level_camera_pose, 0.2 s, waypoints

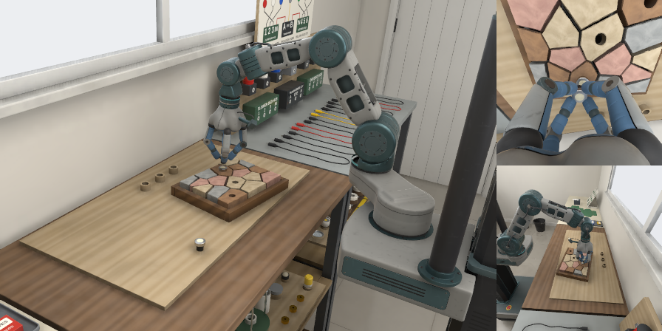R -36 611 1382, -5 100 4, -100 -4 -5, 20, tips 0 -18 157, 19 0 157, 0 22 158, -21 0 157. Base. Camera 719, 3 42 91, 100 -6 0
R491653596495600504400496495020t500500500i500500500m500500500r500500500 B500500500

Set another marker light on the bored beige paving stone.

R497654583497600503400497492006t500519490i472500483m499470483r530500483
